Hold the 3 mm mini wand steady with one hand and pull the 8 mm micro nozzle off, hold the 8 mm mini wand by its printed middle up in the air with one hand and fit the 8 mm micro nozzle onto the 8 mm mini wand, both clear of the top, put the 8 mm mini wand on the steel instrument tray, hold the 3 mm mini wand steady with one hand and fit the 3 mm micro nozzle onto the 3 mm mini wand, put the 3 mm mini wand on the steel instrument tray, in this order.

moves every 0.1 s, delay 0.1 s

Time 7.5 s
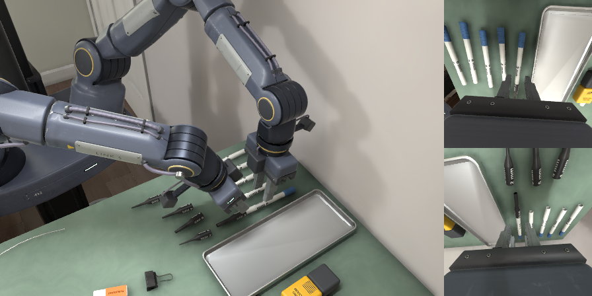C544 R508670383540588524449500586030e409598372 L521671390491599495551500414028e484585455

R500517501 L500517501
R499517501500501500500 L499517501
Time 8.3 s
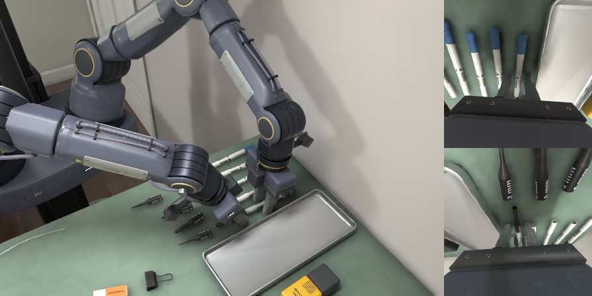C544 R509682384541588523451500587030e411602371 L521682391491599495550500413028e487589453

R498498500500500500470 L498499500500501500472
hold
R499499500
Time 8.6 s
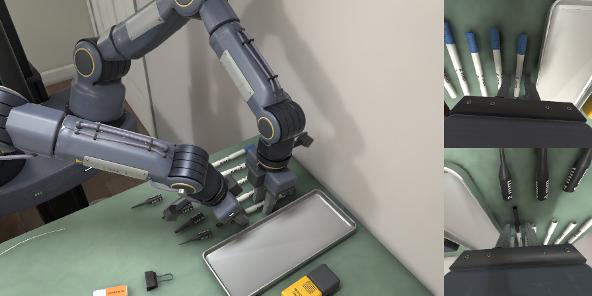C544 R508681384541588523451500587030e411602371 L521682391491599495549500413028e487589453

hold
hold
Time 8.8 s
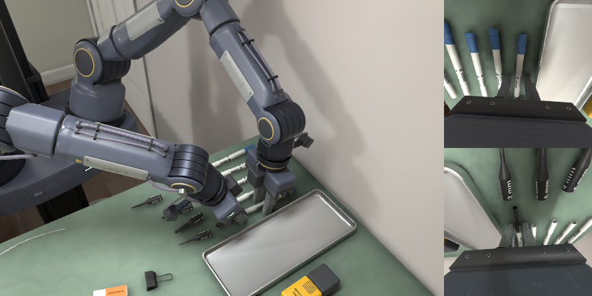C544 R509681383541588523451500587014e411602371 L521682390491599495549500413026e487590453

hold
hold
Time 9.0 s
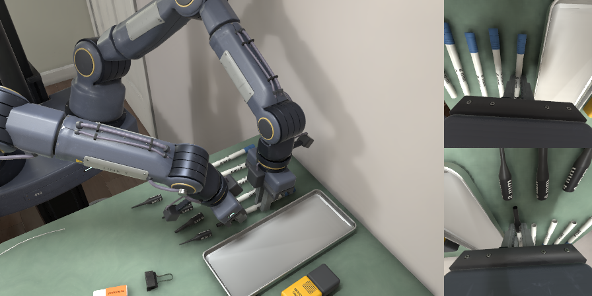C544 R509681383541588523451500587014e411602371 L521682390491599495549500413011e487590453

hold
R498496500 L499496500
R498493500 L499492500
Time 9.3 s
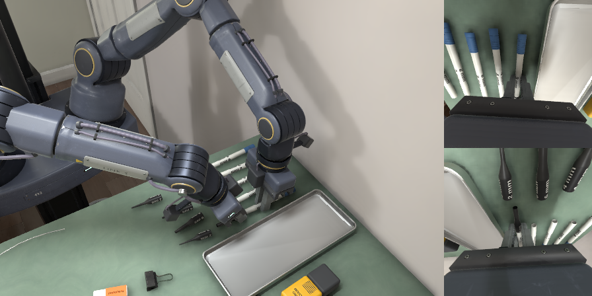C544 R509681383541588523451500587014e411602371 L521682390491599495549500413011e487590453

R499490500 L499489501
R498490500 L499489501
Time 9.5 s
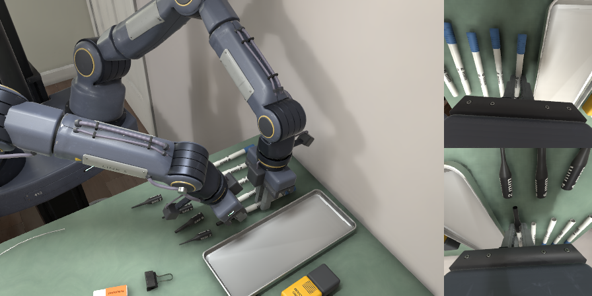C544 R509680383541588523451500587014e410601372 L521681390491599495549500413011e487589453

R497492499 L499491500
R496495498 L499494500
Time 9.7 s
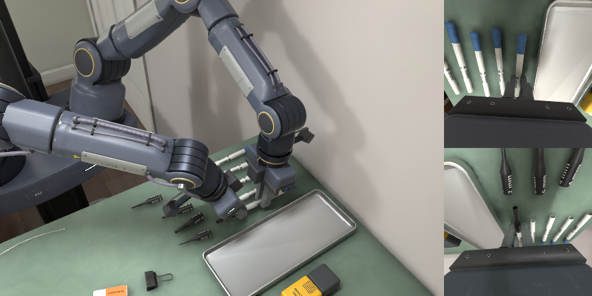C544 R509678384541588523451500587014e410601372 L521679390491599495549500413011e487588453

R493497497
R490499495 L500498501
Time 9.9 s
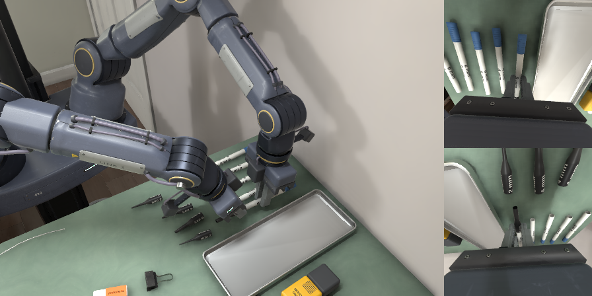C544 R508677383541588524451500587014e410600372 L521678390490599495549500413011e486588453

R487499494499500500500
R486500493
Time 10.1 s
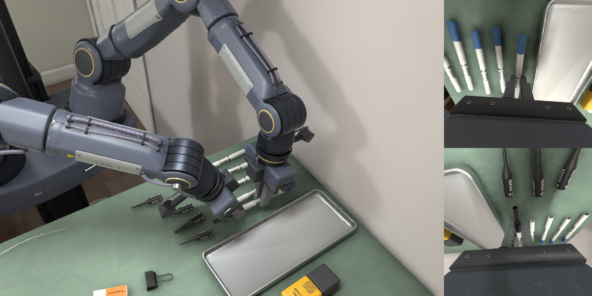C544 R507677383541588524451500587014e408599371 L520678390490599495549500413011e486588453

R487499493
R488499494
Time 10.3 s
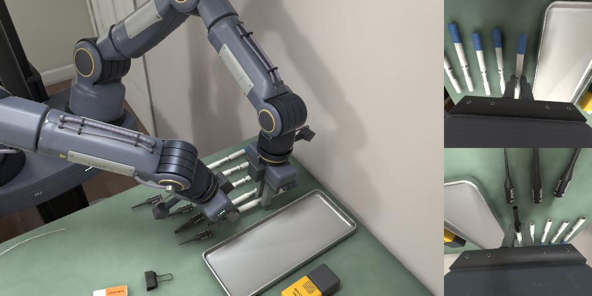C544 R504677381541588523451501587014e406597370 L521678390491599495549500413011e486588454

R491499496
R494499498
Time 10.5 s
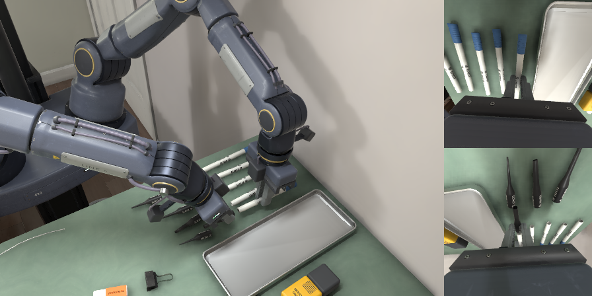C544 R502677380541588523451501587014e405596368 L521678391491599495549500413011e486588454

R496499499
hold
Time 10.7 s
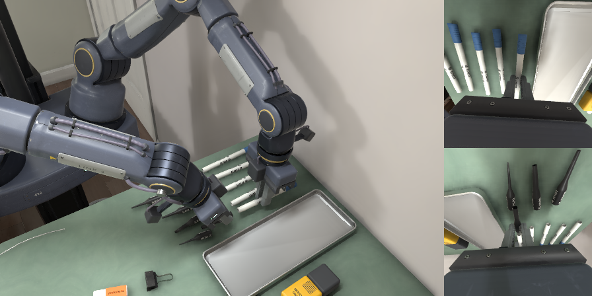C544 R501677379541588523451501587014e404595368 L521678390491599495549500413011e486588454

hold
hold
L498504500500500499500
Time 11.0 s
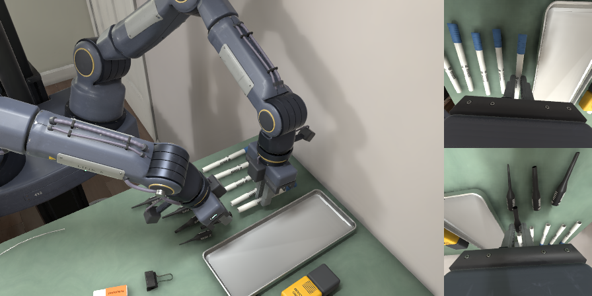C544 R501677379541588523451500587014e404595367 L521678390491599495549500413011e486588454

L498509500
L499511501
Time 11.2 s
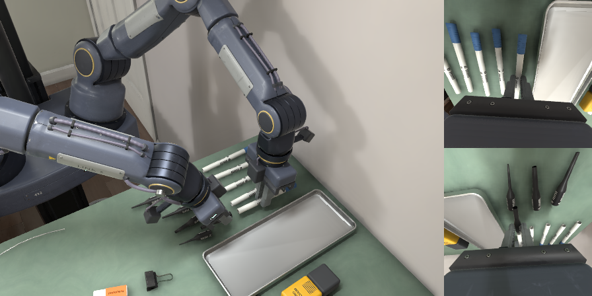C544 R501677379541588523451500587014e404595367 L521679390491599495549500413011e486588453

L499509501
hold
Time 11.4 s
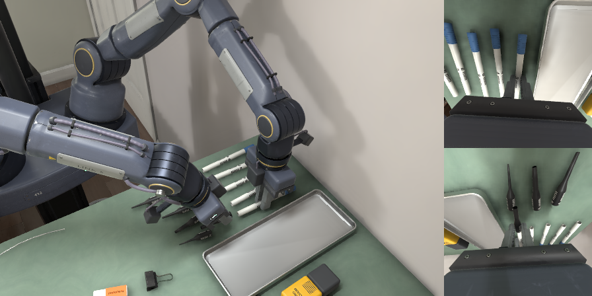C544 R501677379541588523451500587014e404595367 L521681390491600495549500413011e487589453

hold
hold
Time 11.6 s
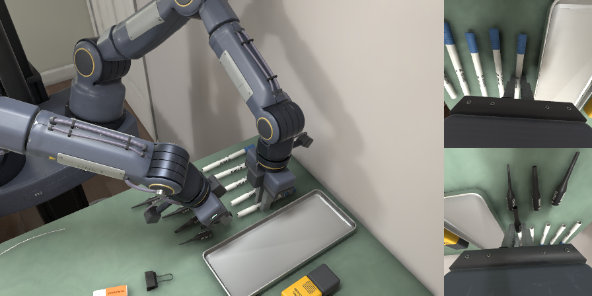C544 R501677379541588523451500587014e404595367 L521682391491600495549500413011e487589453

L499499500
L499499500500500499517
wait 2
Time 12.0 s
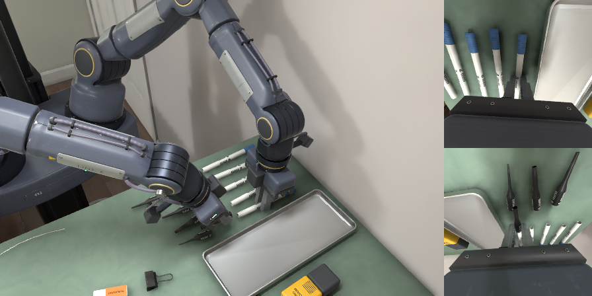C544 R501677379541588523451500587014e404595367 L521682391492600495549500413011e487589453

hold
hold
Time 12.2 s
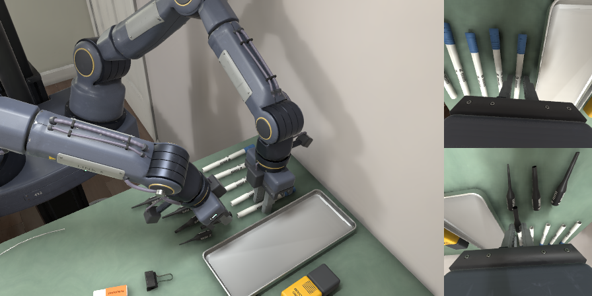C544 R501677379541588523451500587014e404595367 L521682391492600495549500413023e487589453

hold
R496489502501500499500 L499488500
